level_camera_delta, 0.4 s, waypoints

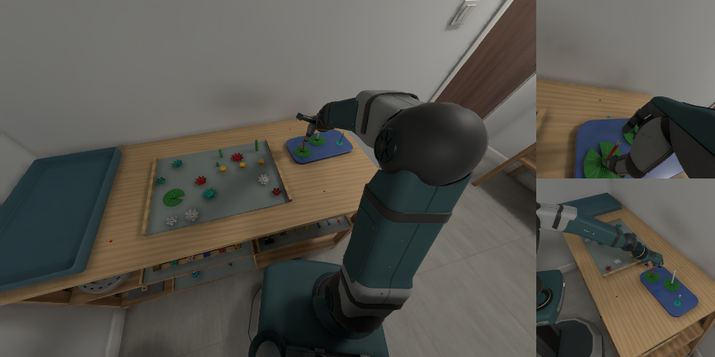R 166 505 611, -27 96 11, 38 0 92, 27, tips 15 18 124, 15 76 126, 7 43 74. Camera 615, 0 80 61, 100 0 0

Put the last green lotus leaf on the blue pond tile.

R433437470500486500501t500500500i500500500m500500500
